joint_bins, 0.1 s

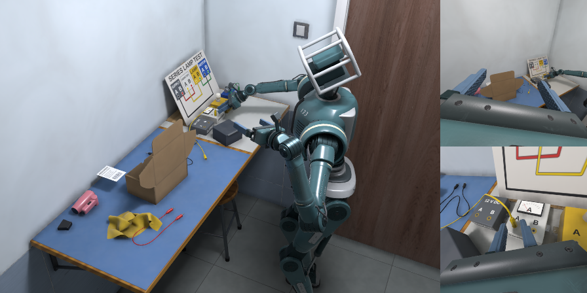R joints 6 67 -16 77 99 -25 -35, 538 -531 78, 81 14 -57, 16 -99 -2, 28. L joints 13 64 53 120 -59 75 -22, 329 337 550, 68 -73 -7, -72 -65 -25, 110. Torso joints 444. Base. Camera 267 1760 1460, 10 -81 -58, -99 -12 0

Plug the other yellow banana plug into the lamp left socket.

130 142 118 141 113 128 169 66 128 128 128 128 128 128 128 255 128 128 128 128
